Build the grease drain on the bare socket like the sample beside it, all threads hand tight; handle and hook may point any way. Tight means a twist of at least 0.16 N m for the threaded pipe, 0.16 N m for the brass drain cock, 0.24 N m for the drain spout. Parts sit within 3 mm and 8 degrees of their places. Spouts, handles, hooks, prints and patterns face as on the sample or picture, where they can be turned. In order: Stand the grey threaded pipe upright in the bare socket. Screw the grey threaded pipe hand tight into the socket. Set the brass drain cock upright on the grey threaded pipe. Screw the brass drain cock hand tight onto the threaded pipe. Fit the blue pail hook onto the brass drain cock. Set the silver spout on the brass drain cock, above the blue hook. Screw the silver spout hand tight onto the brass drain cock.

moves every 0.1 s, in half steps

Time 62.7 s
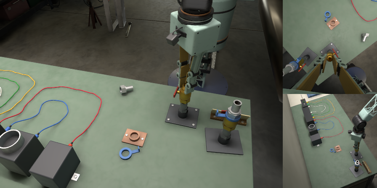C545 R531628383500600500458500591025e559467469

R500500500500546500500
R500500500500570500500
R500500500500582500500
R500500500500586500500
R500500500500584500500
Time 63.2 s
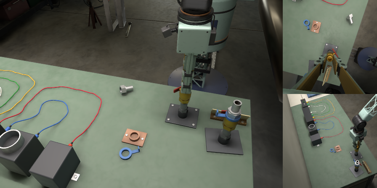C545 R531628383500600500523500597024e559467469

R500500500500584500500
R500500500500584500500
R500500500500584500500
R500500500500584500500
R500500500500586500500
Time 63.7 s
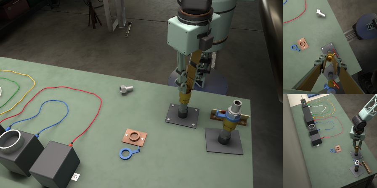C545 R531628384500600500585500553024e559467469

R500500500500584500500
R500500500500584500500
R500500500500584500500
R500500500500584500500
R500500500500584500500
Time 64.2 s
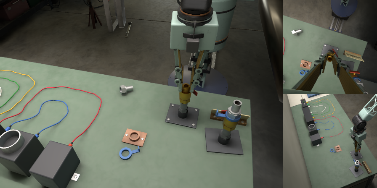C545 R531628384500600500598500478024e559467469

R500500500500584500500
R500500500500584500500
R500500500500584500500
R500500500500584500500
R498500499500584500500
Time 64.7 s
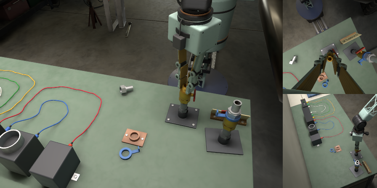C545 R531628384500600500554500416024e559467469

R500500500500584500500
R500500500500584500500
R500500500500584500500
R498500499500584500500
R500500500500584500500
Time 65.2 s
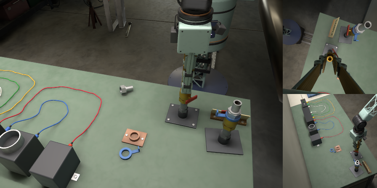C545 R531628383500600500480500402024e559467469

R500500500500584500500
R500500500500584500500
R500500500500584500500
R500500500500584500500
R500500500500584500500
